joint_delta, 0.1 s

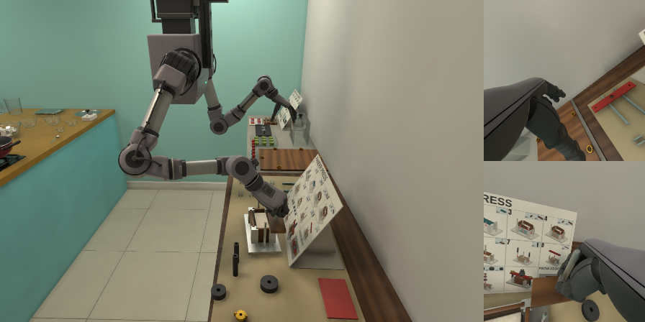R joints -28 40 121 16 -49 59, 387 -389 207, 15 29 -94, 90 -43 1, 9, tips 15 34 124, 21 57 126, 5 59 125, -12 42 56, -28 40 51. L joints 8 3 131 3 -101 2, 449 280 335, 0 0 -100, -100 0 0, 96, tips 15 12 123, 26 -105 124, 5 -106 125, -16 -106 122, -40 -102 103. Torso joints 683. Base. Camera 307 -1250 788, -5 91 -41, 100 5 0

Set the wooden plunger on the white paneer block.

R500366560442428414491t503522492i499488495m500490496r500500500l500500500 Lt500500500
